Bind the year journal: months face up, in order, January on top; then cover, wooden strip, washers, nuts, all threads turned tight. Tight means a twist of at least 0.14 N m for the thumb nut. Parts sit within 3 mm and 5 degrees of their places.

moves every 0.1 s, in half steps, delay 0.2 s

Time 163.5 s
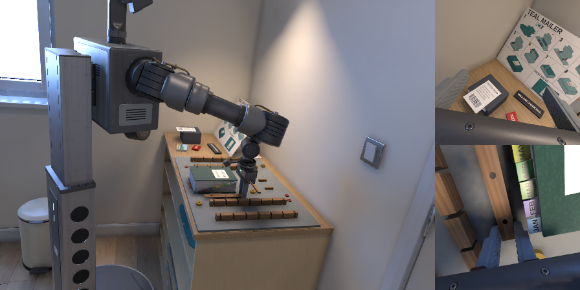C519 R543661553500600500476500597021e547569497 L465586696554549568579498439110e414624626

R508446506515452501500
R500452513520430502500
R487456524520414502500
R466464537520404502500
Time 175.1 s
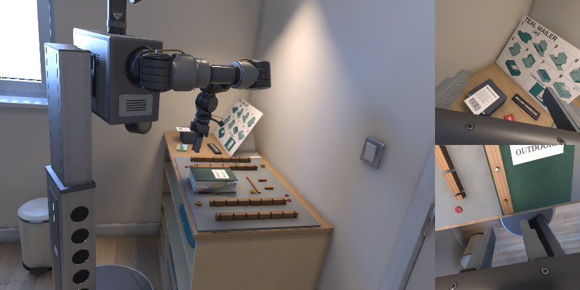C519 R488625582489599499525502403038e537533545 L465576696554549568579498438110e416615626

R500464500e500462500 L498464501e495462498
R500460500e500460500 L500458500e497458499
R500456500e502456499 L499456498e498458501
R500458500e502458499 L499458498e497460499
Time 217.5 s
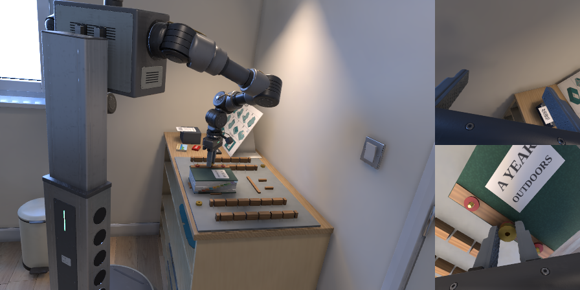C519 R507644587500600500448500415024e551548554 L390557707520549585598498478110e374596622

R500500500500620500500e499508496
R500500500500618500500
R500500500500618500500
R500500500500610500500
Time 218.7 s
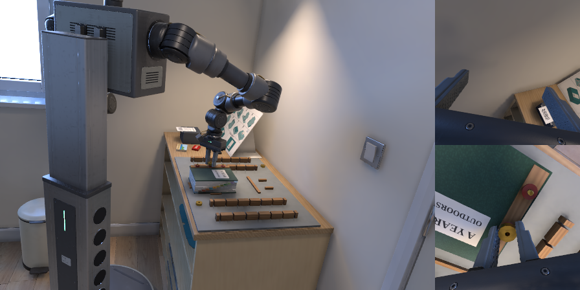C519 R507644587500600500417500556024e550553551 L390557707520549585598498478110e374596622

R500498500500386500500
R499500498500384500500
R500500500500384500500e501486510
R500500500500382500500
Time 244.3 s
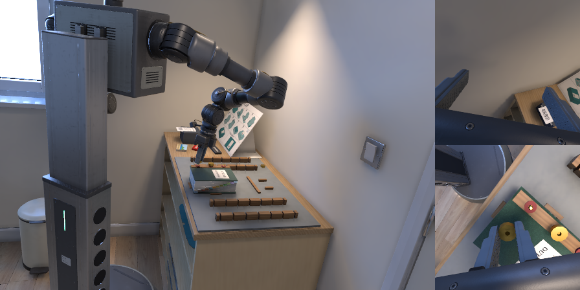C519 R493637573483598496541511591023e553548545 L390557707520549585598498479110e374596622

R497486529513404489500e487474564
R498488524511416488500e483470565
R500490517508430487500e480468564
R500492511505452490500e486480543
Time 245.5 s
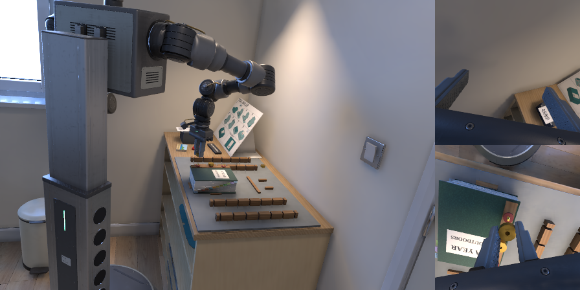C519 R492633583500600500435500576023e546541569 L390557707520549585598498478110e374596622

R503540501
R503530501
R500520500
R497514499
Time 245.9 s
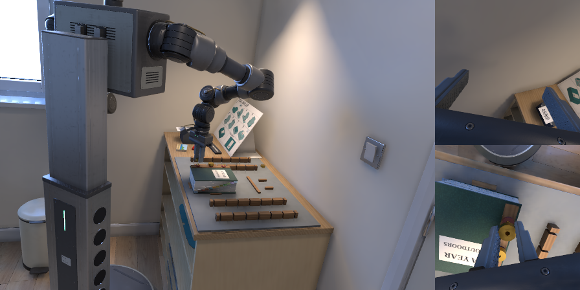C519 R493640584500600500435500576023e546545567 L390557707520549585598498478110e374596622

R498510501
R500508500500508500500
R500504500500548500500
R500502500500592500500
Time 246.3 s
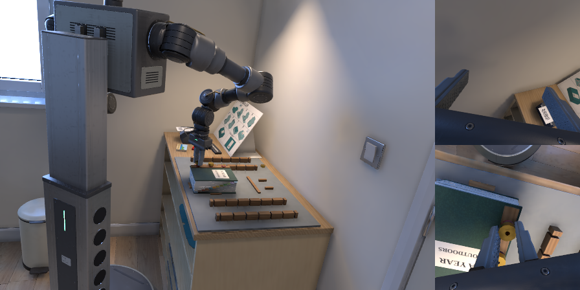C519 R492643584500600500436500577023e545548566 L390557707520549585598498478110e374596622

R500502500500612500500
R500502500500618500500
R500502500500618500500e500508494
R500502500500618500500
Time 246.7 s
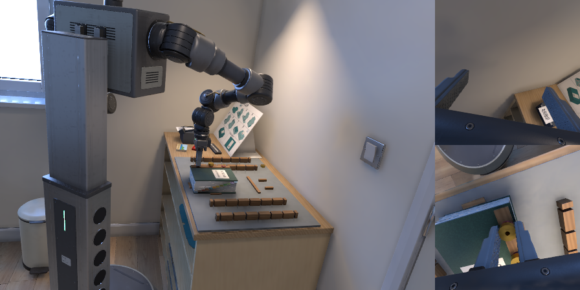C519 R492643584500600500497500600023e545550565 L390557707520549585598498478110e374596622

R500502500500618500500
R500502500500618500500
R500502500500620500500
R500502500500618500500e499506496
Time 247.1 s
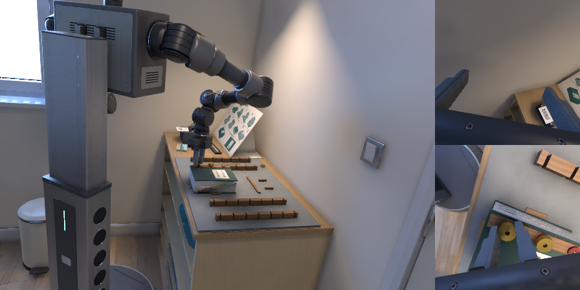C519 R492643584500600500574500567023e545552563 L390557707520549585598498478110e374596622

R500502500500616500500e501492508
R500502500500618500500e501490508
R500502500500618500500
R500502500500618500500
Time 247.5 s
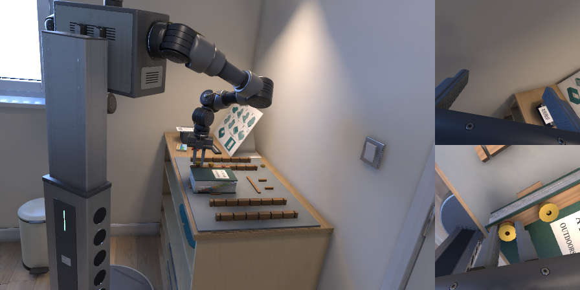C519 R492643584500600500599500486023e545552562 L390557707520549585598498478110e374596622

R500502500500618500500
R500502500500618500500e499496504
R500502500500618500500e501488510
R500502500500618500500
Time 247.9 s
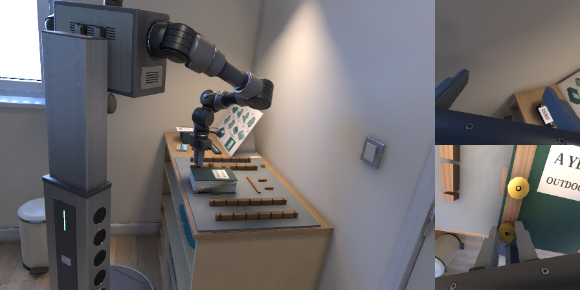C519 R492643584500600500552500415023e545553561 L390557707520549585598498478110e374596622

R500502500500618500500
R500502500500618500500e500508494
R500502500500616500500e500494506
R500502500500618500500e501490508
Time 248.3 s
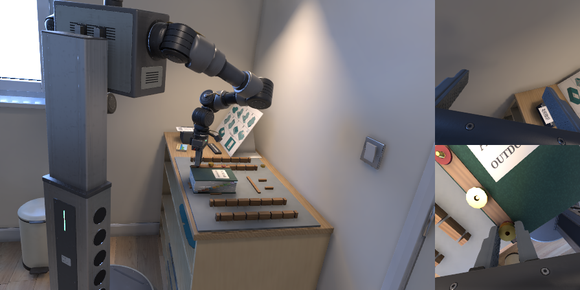C519 R492643584500600500468500405023e545553562 L390557707520549585598498478110e374596622

R500502500500616500500
R500502500500618500500
R500502500500618500500e500508494
R500502500500608500500
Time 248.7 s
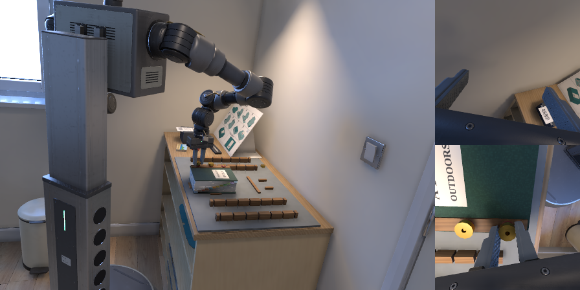C519 R492644584500600500407500464023e545552562 L390557707520549585598498478110e374596622

R500502500500568500500
R500502500500528500500
hold
hold
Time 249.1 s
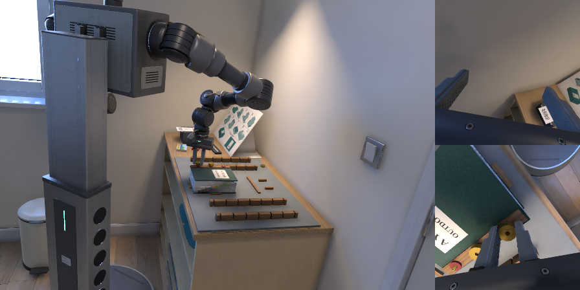C519 R492644584500600500404500526023e545554561 L390557707520549585598498478110e374596622

R500502500500490500510
R500502500500476500500
R500502500500440500500
R500502500500404500500e501490508
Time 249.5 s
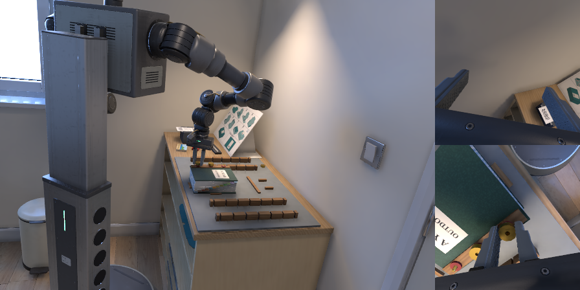C519 R492644584500600500403500523023e545554561 L390557707520549585598498478110e374596622

R500500500500386500500
R500498500500384500500
R500498500500384500500
R499500498500384500500e501488510
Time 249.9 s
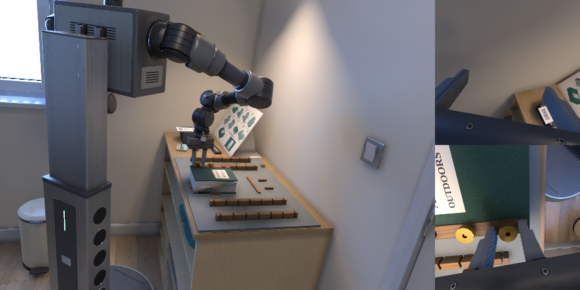C519 R493644584500600500406500465033e545552562 L390557707520549585598498478110e374596622

R499500498500386500500
R500498500500386500500
R500500500500386500500
R500500500500384500500
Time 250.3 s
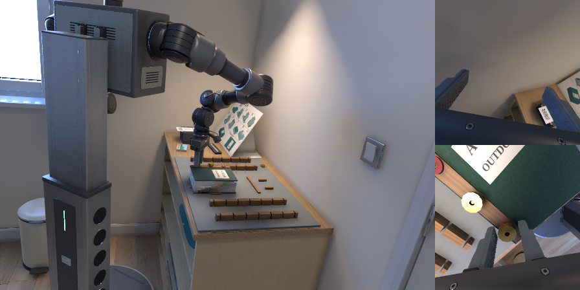C519 R492644584500600500476500403033e545550564 L390557707520549585598498478110e374596622

R500500500500384500500e500486513
R500500500500386500500
R500500500500384500500
R500500500500382500500
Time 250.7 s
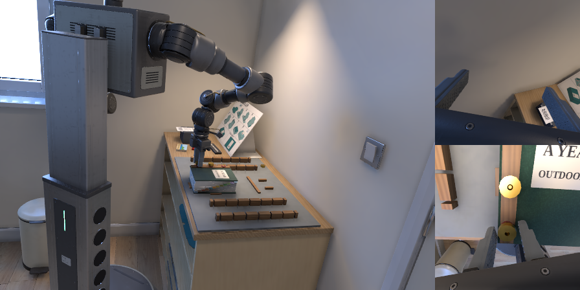C519 R493644584500600500557500418033e545548566 L390557707520549585598498478110e374596622

R500500500500384500500e500488511
R500500500500384500500
R500498500500384500500
R500498500500386500500
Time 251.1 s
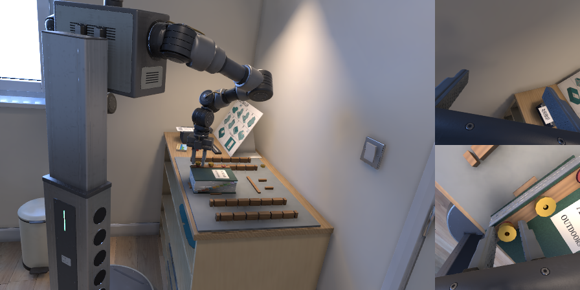C519 R493644584500600500600500491033e545546568 L390557707520549585598498478110e374596622

R499500498500386500500e500486511
R500500500500384500500
R500500500500384500500
R500500500498386501500
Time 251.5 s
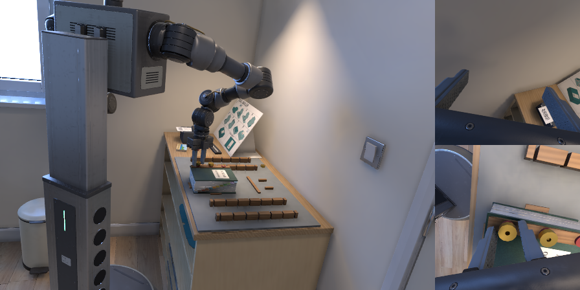C519 R493644584500600500572500569033e544544570 L390557707520549585598498478110e374596622

R500500500498386501500
R500500500500384500500e496488512
R500500500500384500500
R498500501500392500500
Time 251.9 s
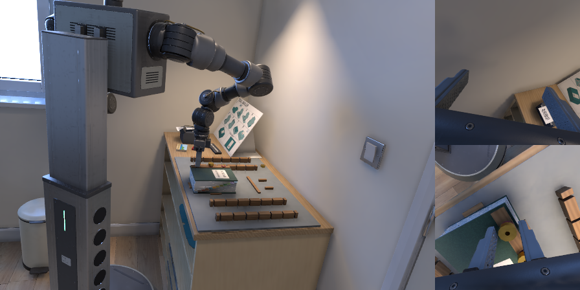C519 R493644584500600500495500600033e544542572 L390557707520549585598498478110e374596622

R500500500500432500500
R500498500501474502500
hold
R500500500500500500500
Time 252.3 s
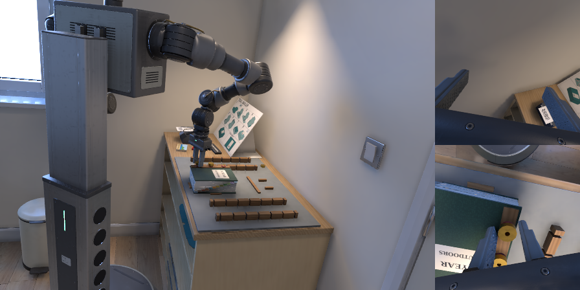C519 R492644584500600500437500578033e543540574 L390557707520549585598498478110e374596622

R500500500500500500467
R500500500500504500500
R500500500500516500500
R500500500500556500500e498502501
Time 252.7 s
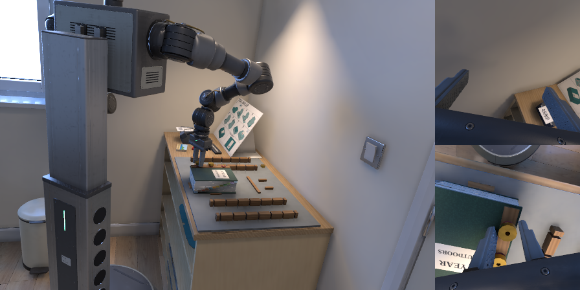C519 R492644584500600500437500578033e544540573 L390557707520549585598498478110e374596622

R500500500500596500500
R500500500500614500500
R500500500500618500500
R500500500500618500500e501510491
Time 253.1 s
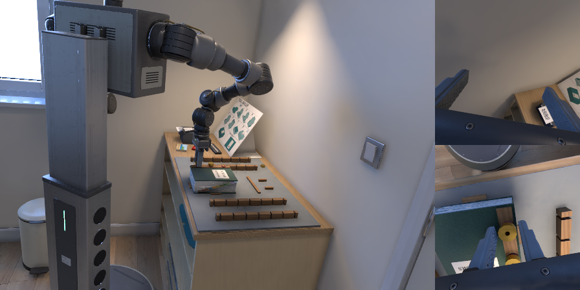C519 R492644584500600500482500598030e544541573 L390557707520549585598498478110e374596622

R500500500500618500500
R500500500500618500500
R500500500500620500500
R500500500500618500500e500508494
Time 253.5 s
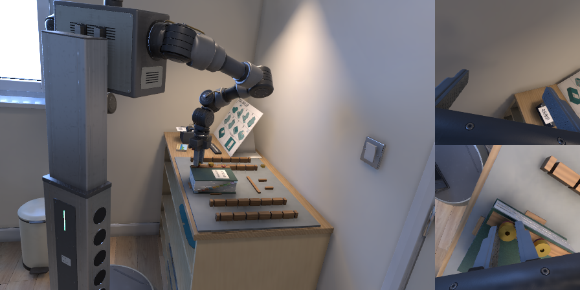C519 R492644584500600500565500576024e544543570 L390557707520549585598498478110e374596622

R500500500500620500500
R500500500500618500500
R500500500500618500500
R500500500500620500500e500508494
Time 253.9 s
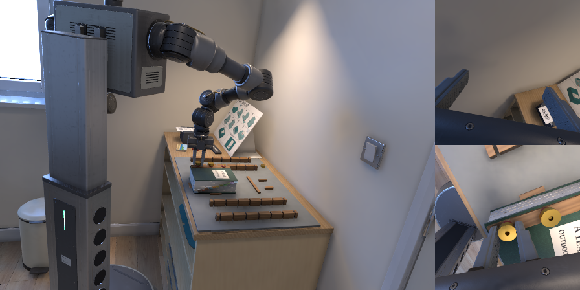C519 R492644584500600500600500499024e545545568 L390557707520549585598498478110e374596622

R500500500500620500500
R500500500500620500500
R500500500500620500500
R502500499500618500500e502506493
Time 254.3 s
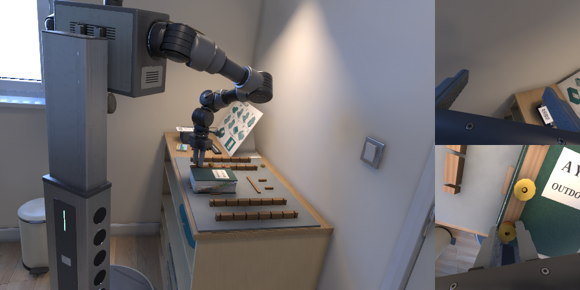C519 R492644584500600500562500422024e545548566 L390557707520549585598498478110e374596622

R502500499500618500500
R502500499500618500500
R502500499500620500500
R502500499500618500500e500506494
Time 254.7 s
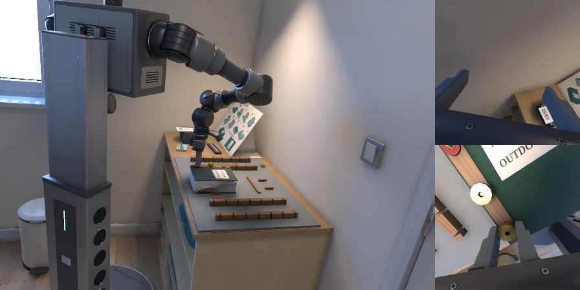C519 R492644584500600500479500402024e545550565 L390557707520549585598498478110e374596622

R502500499500620500500
R502500499500620500500
R502500499500620500500
R501500497500620500500e501506496
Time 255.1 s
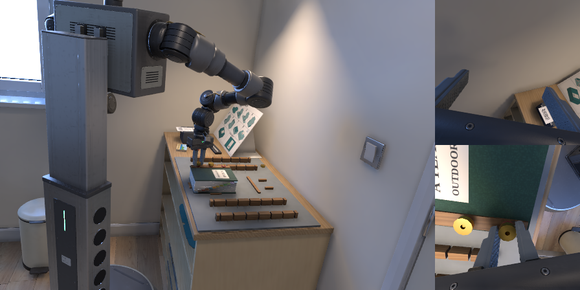C519 R492644584500600500411500454024e545552563 L390557707520549585598498478110e374596622

R499500498500610500500
R499500498500570500500
R499500498500526500500
hold
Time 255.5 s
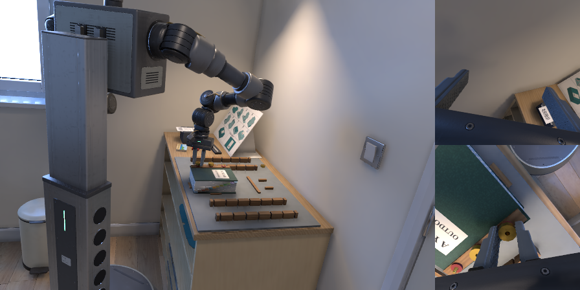C519 R492644584500600500406500534024e545554561 L390558707520549585598498478110e374596622

hold
R499500498500492500510
R499500498500476500509
R499500498500440500500
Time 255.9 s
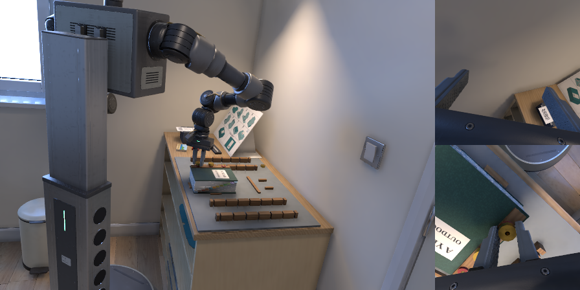C519 R492644584500600500408500538024e545554561 L390557707520549585598498478110e374596622

R500500500500404500500
R501500502500386500500e500488511
R501500502500382500500
R500500500500382500500
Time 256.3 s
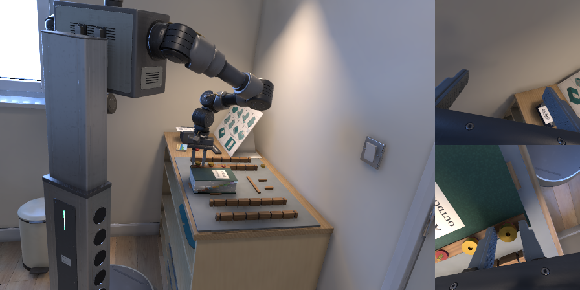C519 R493644584500600500401500487033e545554561 L390557707520549585598498478110e374596622

R498500501500382500500
R500498500500382500500e500488511
R500498500500382500500
R500500500500382500500
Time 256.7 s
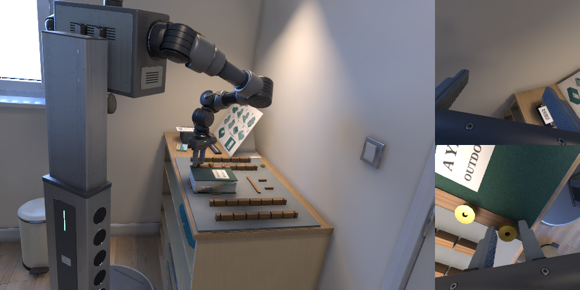C519 R492644584500600500447500415033e545552563 L390557707520549585598498478110e374596622

R500500500500382500500e501488510
R500500500500382500500
R500500500500382500500
R499500498500382500500e501488508
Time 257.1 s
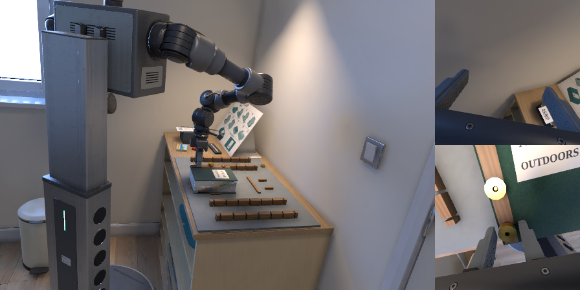C519 R493644584500600500532500405033e545549565 L390557707520549585598498478110e374596622

R500500500500380500500
R500500500500384500500
R500500500500382500500
R500498500501382502500e501486508
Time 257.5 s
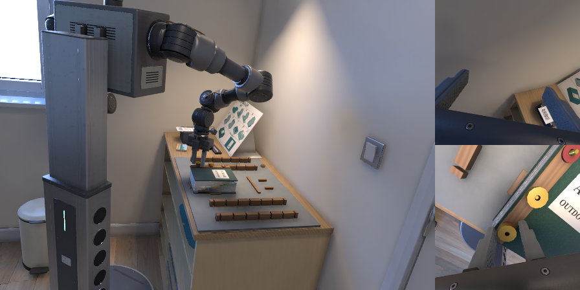C519 R492644584500600500593500464033e545547567 L390557707520549585598498478110e374596622

R500498500501382502500
R500500500500382500500
R499500498500382500500
R499500498500382500500e496486514
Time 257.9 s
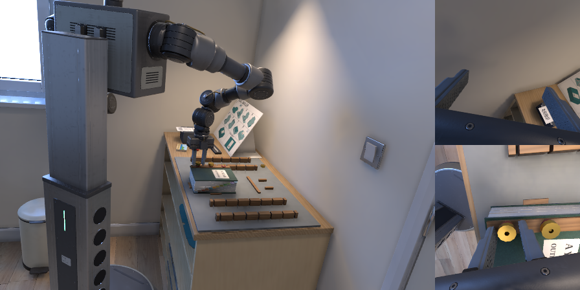C519 R493644584500600500587500549033e545545569 L390557707520549585598498478110e374596622

R500500500500382500500
R500500500500382500500
R500500500500384500500
R500498500500384500500
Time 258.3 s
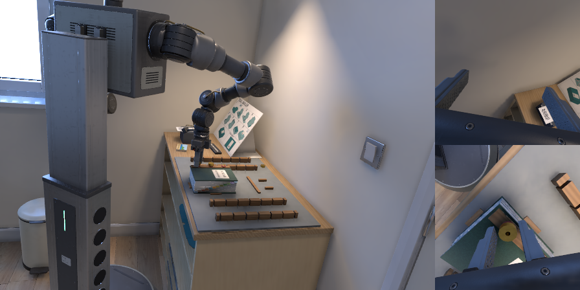C519 R492644584500600500518500598033e544542572 L390557707520549585598498478110e374596622

R500498500500390500500e496484514
R500500500500430500500
hold
hold
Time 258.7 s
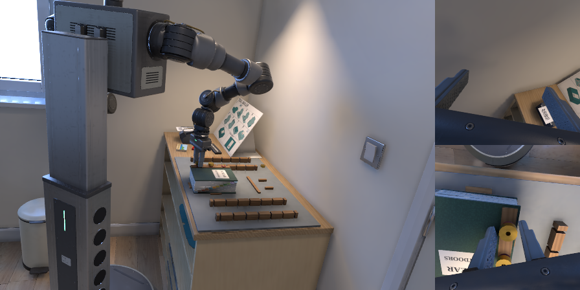C519 R493644584500600500447500585033e543540574 L390557707520549585598498478110e374596622

R500500500500500500500
hold
R500500500500500500467
R500500500500504500500
R500500500500516500500
R499500498500554500500
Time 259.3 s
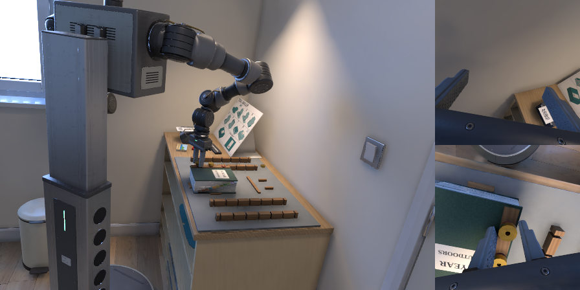C519 R493644584500600500437500578033e543539574 L390557707520549585598498478110e374596622

R499500498500594500500
R499500498500614500500
R500500500500618500500e503510490
R500500500500620500500
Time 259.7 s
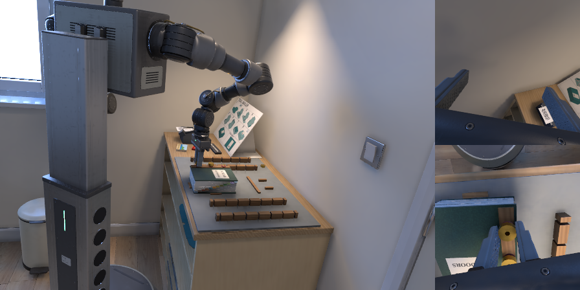C519 R493644584500600500471500596024e544541573 L390557707520549585598498478110e374596622

R500500500500618500500
R500500500500618500500
R500500500500620500500e502506493
R500500500500620500500
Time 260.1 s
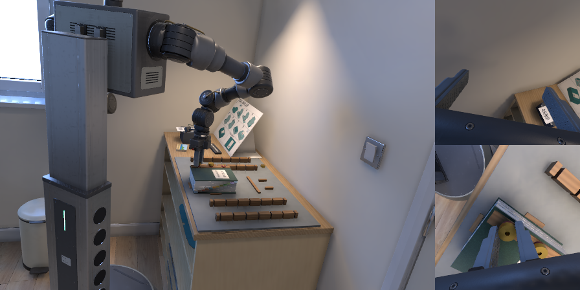C519 R493644584500600500556500583024e544544570 L390557707520549585598498478110e374596622

R500500500500618500500
R500500500500618500500
R500500500500616500500
R500500500500618500500e500508494
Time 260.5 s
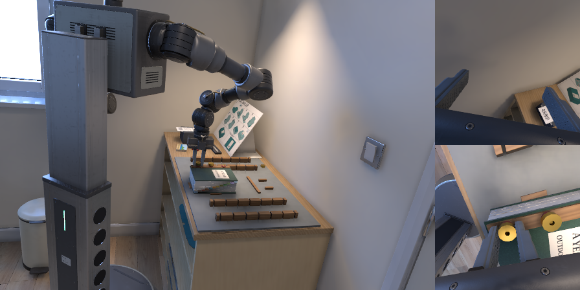C519 R492644584500600500600500509024e545546568 L390557707520549585598498478110e374596622

R500500500500620500500
R500500500500620500500
R500500500500620500500
R500500500500618500500e500506494
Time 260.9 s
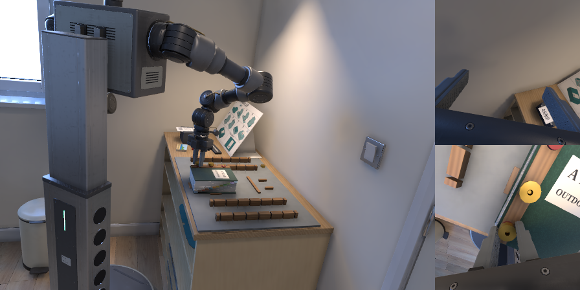C519 R492644584500600500571500430024e545548566 L390557707520549585598498478110e374596622

R502500499500620500500
R502500499500618500500
R502500499500620500500
R502500499500618500500e499508496
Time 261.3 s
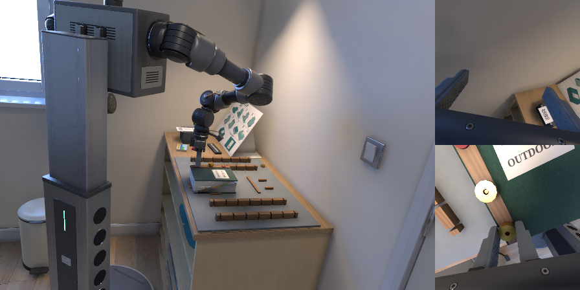C519 R492644584500600500490500400024e545550564 L390557707520549585598498478110e374596622

R502500499500618500500
R502500499500618500500
R502500499500618500500
R500500500500620500500e498506494
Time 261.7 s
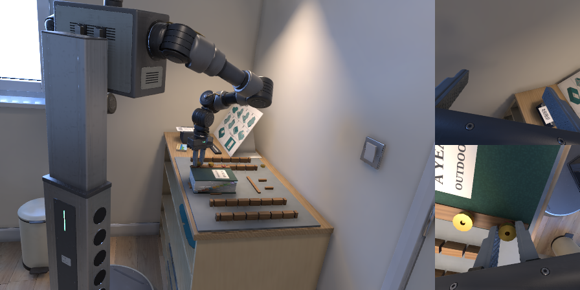C519 R492644584500600500423500436024e545552562 L390557707520549585598498478110e375596622

R499500498500610500500
R499500498500568500500
R499500498500524500500
hold
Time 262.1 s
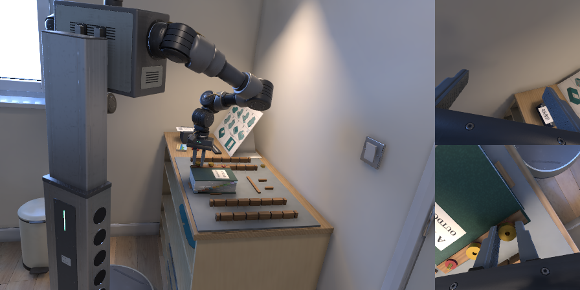C519 R492644584500600500404500527024e545554561 L390557707520549585598498478110e374596622

hold
R499500498500492500510
R499500498500478500509
R499500498500440500500
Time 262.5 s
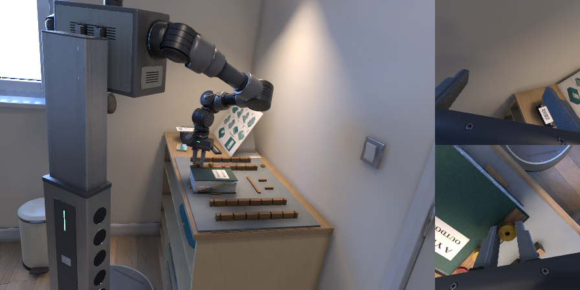C519 R492644584500600500407500537024e545555560 L390557707520549585598498478110e374596622

R500500500500404500500e501490510
R501498502500386500500
R501498502500384500500
R500500500500382500500
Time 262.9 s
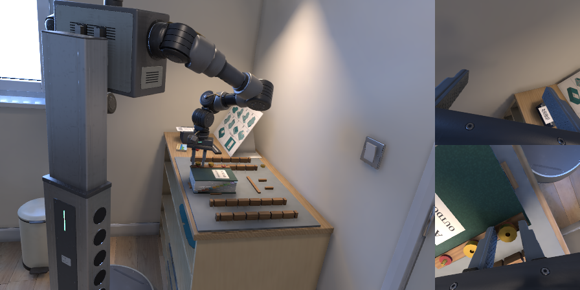C519 R492644584500600500400500496033e545554561 L390557707520549585598498478110e374596622

R498500501500382500500e500488511
R497500499500384500500
R500500500500382500500
R500500500500382500500
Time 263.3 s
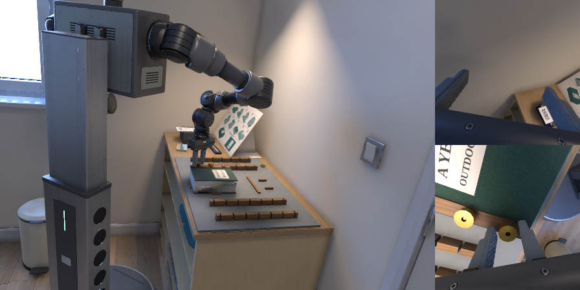C519 R493644584500600500430500428033e545552563 L390557707520549585598498478110e374596622

R500498500500384500500e500486513
R500500500500382500500
R500500500500384500500
R502500499500382500500
